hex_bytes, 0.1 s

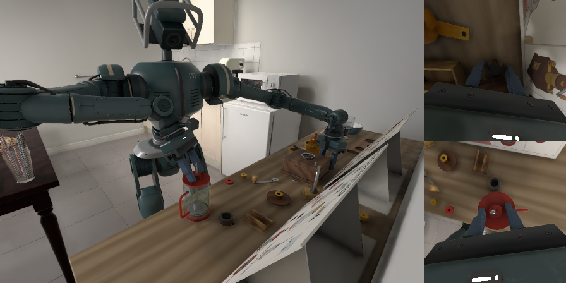R -48 306 525, 45 88 -18, -38 0 -93, 42. L 497 424 808, -1 100 1, 27 1 -96, 46. Base. Camera 446, 0 37 93, 100 0 0

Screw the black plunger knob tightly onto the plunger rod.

8008008008008008009E17FC806810800800800948800800800
